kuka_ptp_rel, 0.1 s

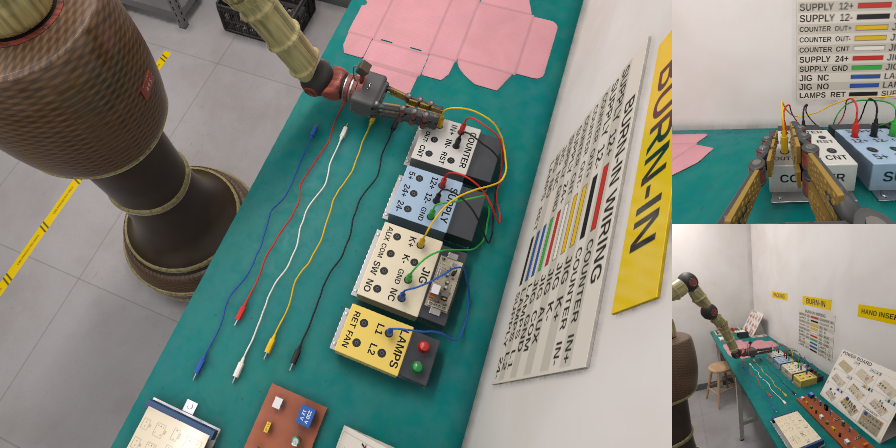R joints -12 61 75 19 -150 67 -13, 819 32 82, 96 -27 -3, -27 -96 2, 19. Torso joints 406. Base. Camera 711 -587 895, -8 38 -92, 99 11 -5

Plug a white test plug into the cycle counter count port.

PTP_REL {A1 -0.57, A2 -4.16, A3 2.83, A4 2.30, A5 0.48, A6 0.31, A7 0.81}
